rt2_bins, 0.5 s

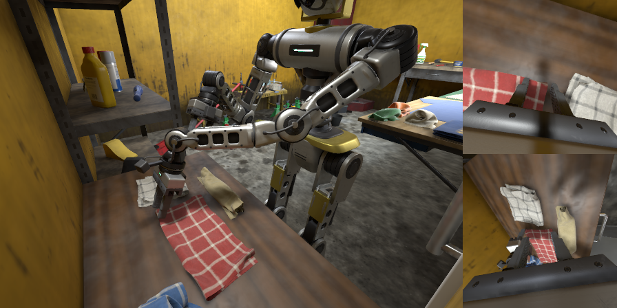R 434 -127 973, 48 24 -84, -87 3 -49, 44. L 616 -1 850, 41 3 -91, 3 -100 -2, 42. Base. Camera 685 517 1269, -46 -76 -46, -85 52 -2

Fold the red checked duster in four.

0 128 128 128 128 128 128 153 129 127 120 128 128 130 157 128 128 128
